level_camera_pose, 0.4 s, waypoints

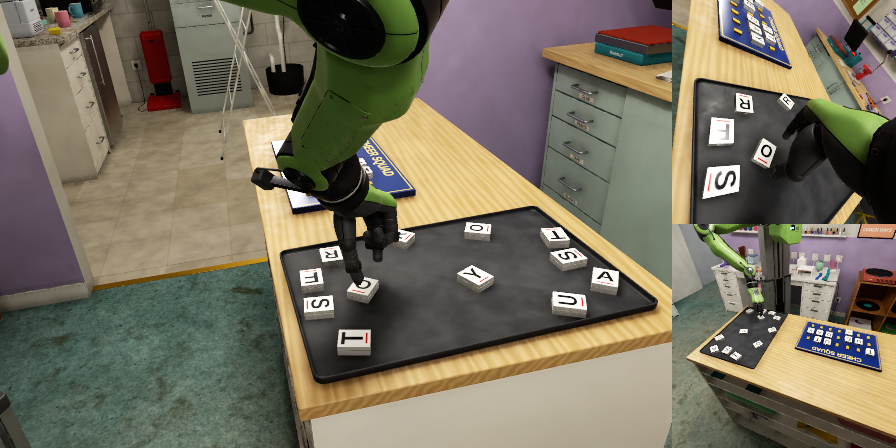R 16 407 628, 8 99 -10, 47 5 88, 30, tips 15 16 124, 15 78 126, 7 43 74, -10 40 66. Base. Camera 1344, -3 48 88, 100 7 0
R504602407508599490547505588030t500500500i500500500m500500500r500500500 B500500500

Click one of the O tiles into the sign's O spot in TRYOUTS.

R502609408505600500544498590026t500504500i500495500m500500499
